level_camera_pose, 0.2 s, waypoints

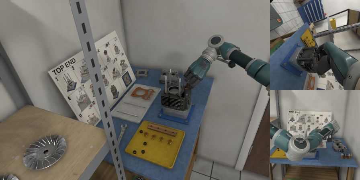R 195 508 727, -53 84 10, -41 -15 -90, 0, tips 18 36 106, 20 53 108, 6 44 66, -10 42 59, -22 41 54. Base. Camera 1443, -6 57 82, 99 10 0
R549627432447584510459485410000t500500500i500500500m500500500r500500500l500500500 B500500500

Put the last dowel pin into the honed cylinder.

Rt501503499i500498499r500499500l501499501
